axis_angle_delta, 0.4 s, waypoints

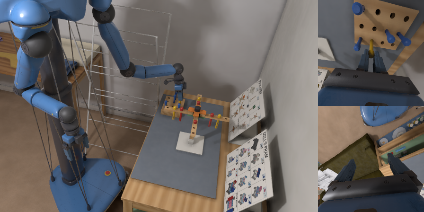R 225 -236 973, 14 -2 -99, 14 99 0, 94. L 450 524 912, 20 5 -98, -24 97 0, 18. Base. Camera 927 -877 2004, -32 71 -63, 88 46 7

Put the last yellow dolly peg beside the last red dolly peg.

right position: 0.0 0.0 -0.1; rotation: 0.58 0.70 0.41 0.6
left position: 1.7 -1.8 8.5; rotation: -0.64 0.69 -0.34 0.1; gripper: 0.0
base: 0.0 0.0 0.0
